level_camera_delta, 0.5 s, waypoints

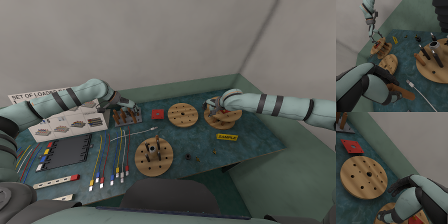R 225 490 417, 0 100 0, -29 0 96, 42, tips 13 12 105, 20 66 105, 6 67 106. L -193 469 382, -1 100 1, -98 0 -20, 11, tips 13 -27 105, 20 -50 106, 5 -51 106. Base. Head 3 49. Camera 662, 0 76 65, 100 0 0

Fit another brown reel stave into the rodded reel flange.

R500500500500500500501t500499500i500500500m500500500 L566516417500571500489t500489497i499505499m500506498 B500500500
